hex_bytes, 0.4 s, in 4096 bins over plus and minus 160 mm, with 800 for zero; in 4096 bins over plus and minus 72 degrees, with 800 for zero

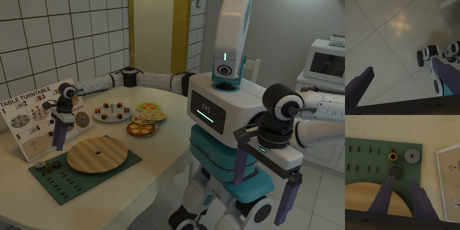R -486 719 1021, -23 95 -22, -68 1 73, 37. L 227 478 490, 0 100 0, -50 0 87, 128. Base. Camera 820, 2 47 88, 100 -5 0

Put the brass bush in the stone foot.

A0C69797E7E481B84DB63800800800800800800000800800800
